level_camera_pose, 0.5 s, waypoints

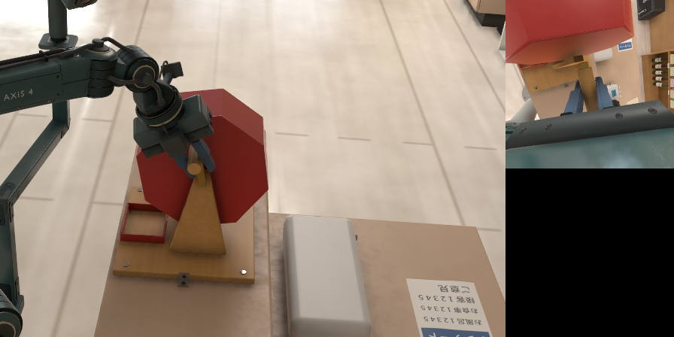R -23 703 1128, 44 86 27, 89 -46 0, 22. Camera 924, 5 53 85, 100 -9 0
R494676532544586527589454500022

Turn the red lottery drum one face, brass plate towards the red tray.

R486680532550582527585448500016
